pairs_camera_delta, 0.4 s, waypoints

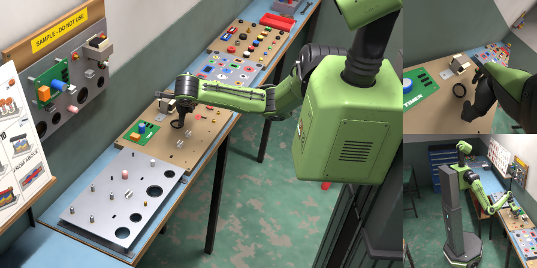R -63 -52 1586, -8 75 65, 10 -65 76, 31, tips 16 15 109, 16 79 110, 7 43 74, -10 40 66. Base. Camera 1011, 8 -77 -63

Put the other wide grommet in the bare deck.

position x=-14 y=-1 z=+25 rotation rx=-2.4 ry=+7.6 rz=+6.0 grip=+2 thumb thumb_x=-1 thumb_y=-2 thumb_z=+1 index index_x=+0 index_y=+1 index_z=+1 middle middle_x=+0 middle_y=+0 middle_z=+0 ring ring_x=+0 ring_y=+0 ring_z=-1 | base forward=+0 left=+0 turn_left=+0.0
